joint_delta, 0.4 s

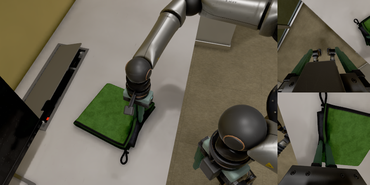R joints 85 60 -95 91 -93 80 -6, 467 -351 28, 1 0 -100, 59 -80 1, 7. L joints 105 1 -89 64 103 -98 65, 473 -31 213, 0 0 -100, 0 -100 0, 80. Torso joints 242. Camera 708 74 798, -30 -53 -79, -86 50 0

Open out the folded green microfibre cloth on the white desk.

R534505521495518549488498
